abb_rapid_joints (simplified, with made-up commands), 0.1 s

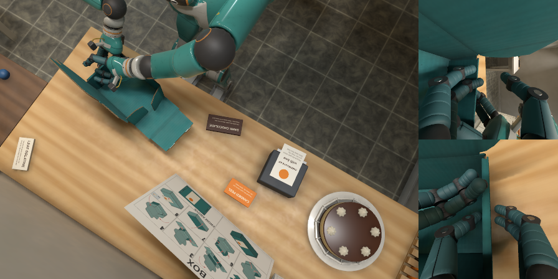R joints 65 50 -69 129 -150 85 13, 447 -101 27, 61 9 -78, -13 -97 -21, 22, tips 0 -20 145, 12 19 147, -12 19 146. L joints 114 35 -126 106 -45 -29 -38, 483 -110 98, 38 -82 -42, -6 -48 88, 36, tips 0 31 146, 12 -29 147, -12 -15 142. Torso joints 479. Base. Camera 636 466 1105, -17 -13 -98, -57 82 -1
T_ROB_R: MoveAbsJ [64.6,50.3,-69.4,129.0,-150.1,85.4,13.0], v10, fine, tool0;
T_ROB_R: g_MoveTo 22.1;
T_ROB_R: Set_thumb [0.0,-20.3,145.2];
T_ROB_R: Set_index [11.5,19.0,146.7];
T_ROB_R: Set_middle [-11.5,18.9,146.3];
T_ROB_L: MoveAbsJ [114.5,34.7,-126.0,106.4,-45.3,-28.8,-38.2], v10, fine, tool0;
T_ROB_L: g_MoveTo 36.0;
T_ROB_L: Set_thumb [0.0,30.7,145.7];
T_ROB_L: Set_index [11.5,-29.5,146.6];
T_ROB_L: Set_middle [-11.5,-15.2,142.2];
Set_torso [479.2];
Set_base [0.0,0.0,0.0];

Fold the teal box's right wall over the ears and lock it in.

T_ROB_R: MoveAbsJ [64.9,50.4,-69.2,129.0,-149.9,85.3,12.9], v40, fine, tool0;
T_ROB_R: g_MoveTo 25.9;
T_ROB_R: Set_thumb [0.0,-22.0,145.2];
T_ROB_R: Set_index [11.5,20.8,146.7];
T_ROB_R: Set_middle [-11.5,21.4,146.3];
T_ROB_L: MoveAbsJ [113.6,35.2,-126.7,106.2,-46.3,-28.0,-38.4], v200, fine, tool0;
T_ROB_L: g_MoveTo 65.5;
T_ROB_L: Set_thumb [0.0,30.7,145.8];
T_ROB_L: Set_index [11.5,-29.8,146.8];
T_ROB_L: Set_middle [-11.5,-73.9,142.3];
Set_torso [478.1];
